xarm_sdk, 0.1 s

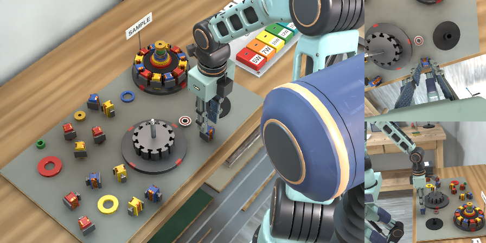R 375 -187 86, 1 0 -100, -7 -100 0, 29. Base. Camera -115 505 1106, 41 -49 -77, -77 -64 0
arm.set_servo_cartesian([375.1, -187.1, 86.3, 180.0, -0.4, -4.2])
arm.set_gripper_position(181)
base.move(0.0, 0.0, 0.0)

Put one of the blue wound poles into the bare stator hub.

arm.set_servo_cartesian([375.0, -187.1, 83.9, 180.0, -0.4, -4.2])
base.move(-0.1, -0.1, 0.0)
